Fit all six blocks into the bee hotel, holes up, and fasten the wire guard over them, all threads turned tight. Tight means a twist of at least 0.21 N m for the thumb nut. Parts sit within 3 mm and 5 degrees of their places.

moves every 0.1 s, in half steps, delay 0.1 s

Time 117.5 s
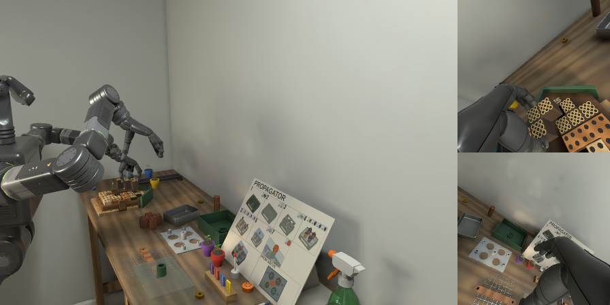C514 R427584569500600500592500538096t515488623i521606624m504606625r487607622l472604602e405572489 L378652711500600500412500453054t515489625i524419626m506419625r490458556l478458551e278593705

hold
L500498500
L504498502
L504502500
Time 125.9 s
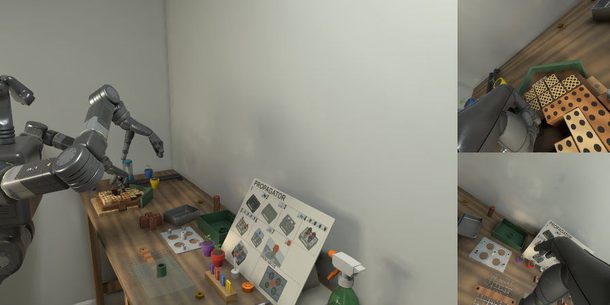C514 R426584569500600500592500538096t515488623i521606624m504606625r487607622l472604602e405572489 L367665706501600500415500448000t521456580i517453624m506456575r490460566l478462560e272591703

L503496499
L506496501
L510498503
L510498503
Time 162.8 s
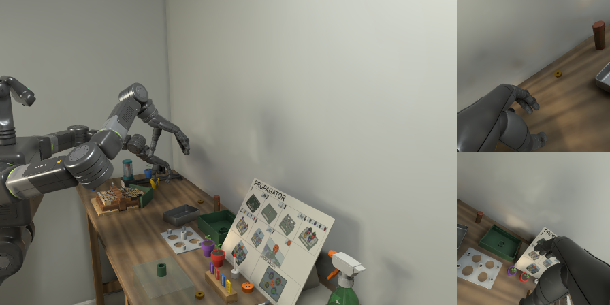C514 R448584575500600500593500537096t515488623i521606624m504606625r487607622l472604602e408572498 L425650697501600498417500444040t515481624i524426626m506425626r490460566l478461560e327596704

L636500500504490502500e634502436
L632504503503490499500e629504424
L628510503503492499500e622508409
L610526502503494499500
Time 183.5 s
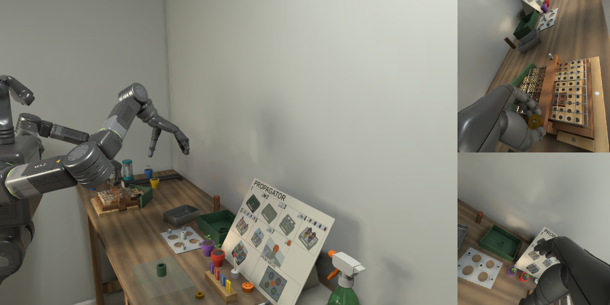C514 R448583575500600500593500537096t515488623i521606624m504606625r487607622l472604602e408572498 L354658714500600500417500556018t516472624i524440626m506437625r490457555l478458551e271586703

L502496501500624500500
L503496499500604500500t499494499i499503499m500504499
L503496499500566500500t500499500i500501500m500501500
L503496499500508500500t500501500i500499500m500499500
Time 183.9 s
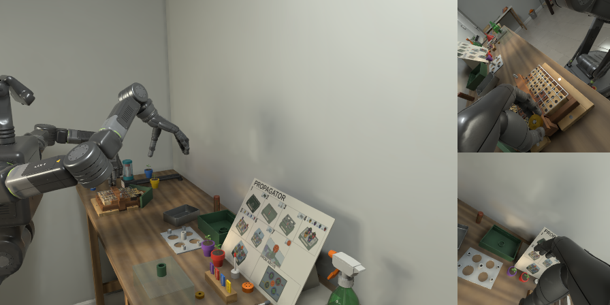C514 R448584575500600500593500537096t515488623i521606624m504606625r487607622l472604602e408572498 L354658714500600500476500597019t516473624i524440626m506437625r490457555l478458551e285597707

L501498498500444500500t499501500i500498500m500498500
L499498497501398503500t499501500i500498500m500497500
L496498498500378500500t499502500i500498500m500497500
L499496497500378500500t500507500i500489500m500493500r500501502l500501501
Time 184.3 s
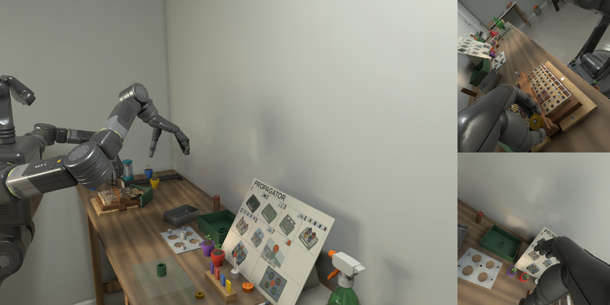C514 R448584575500600500593500537096t515488623i521606624m504606625r487607622l472604602e408572497 L354658715499600500441499581024t516475624i525437626m506435625r490457555l478458551e274588704

L498496499500384500500t500507500i499489499r500502506l501502505
L499496497500392500500t500503500i499493499r500502504l500501504
L499496497501418498500t499499500m500498500r500501507l500501503
L502496496501444498500r500501505l500500502e492456485
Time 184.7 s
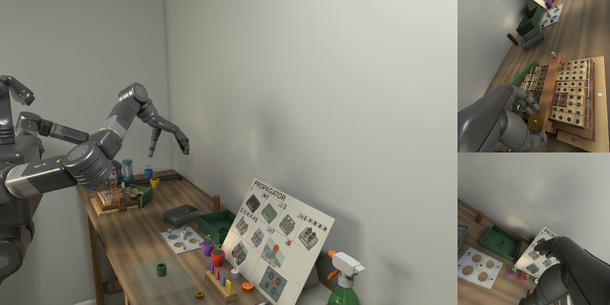C514 R448583575500600500593500537096t515488623i521606624m504606625r487607622l472604602e408572498 L354658715499600500402499520038t515481624i524427625m506428625r490459560l478460555e265575698

L501498498501458498500r500501505
L500498500500462500500t500499500r500500502l500500502
L500498500500462500500
L499498502502460501500l500500502
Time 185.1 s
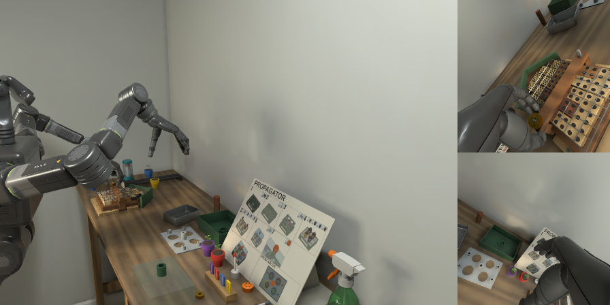C514 R448583575500600500593500537096t515488623i521606624m504606625r487607622l472604602e408572498 L354658715500600500400500491037t515479624i524427625m506428625r490460566l478460557e268567696

L500498496500464500500e548434491
L501498494498470499500
L502498496498472499500e488510501
L500498500500472500500
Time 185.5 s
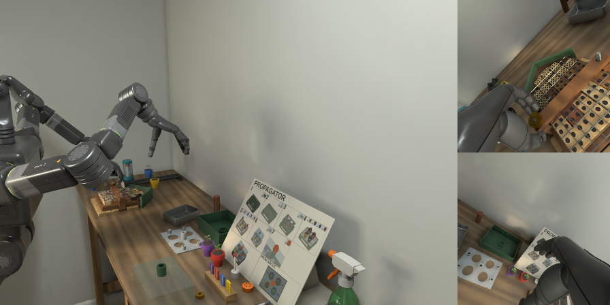C514 R448584575500600500593500537096t515488623i521606624m504606625r487607622l472604602e408572498 L354658714500600500405500469036t515479624i524427625m506428625r490460566l478460559e273559695

L501498498500472500500l501501501
L499498497500472500500
L499498497500472500500
L501496498502472501500
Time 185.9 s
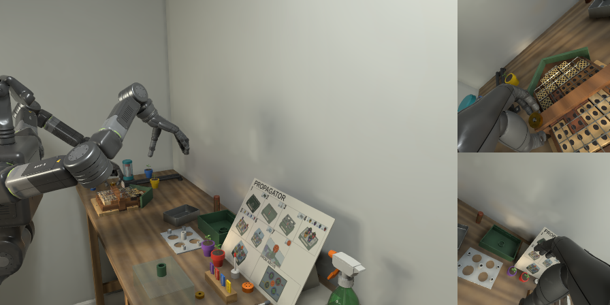C514 R448583575500600500593500537096t515488623i521606624m504606625r487607622l472604602e408572498 L354658714500600499411500454036t515479624i524427625m506428625r490460566l479461559e269564696

L501498498502474501500
L501498498500458500500
L501500498500424500500
L501498498500392500500
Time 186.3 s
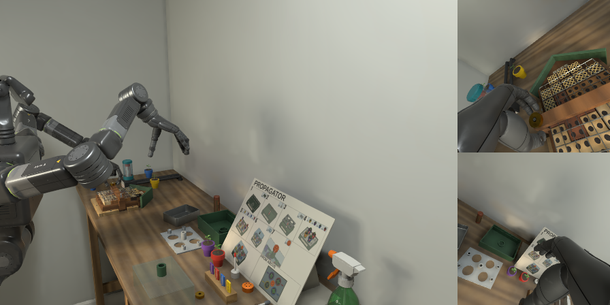C514 R448583575500600500593500537096t515488623i521606624m504606625r487607622l472604602e408572498 L354658714500600499427500432036t515479624i524427625m506428625r490460566l479461560e268572698

L501498498502376501500
L501496498502376501500t500495500i500504500m500505500
L502498496501374503500
L502498496501398503500t500495500m500505500
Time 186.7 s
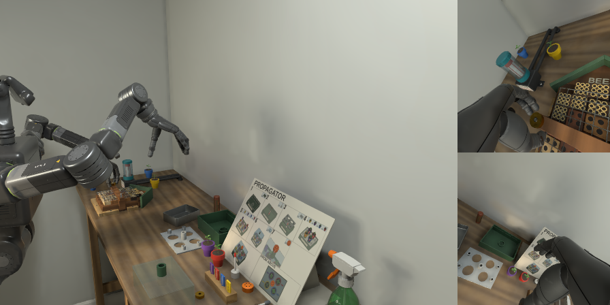C514 R448583575500600500593500537096t515488623i521606624m504606625r487607622l472604602e408572498 L354657715501600500498500400032t515476624i524429625m506430626r490460566l479461560e280592706

Lt500496500i500504500m500505500
L497498496499506502500t500496500m500505500
L496498498500564500500t500496500i500504501m500501500
L496498498500604500500t500498500i500504500
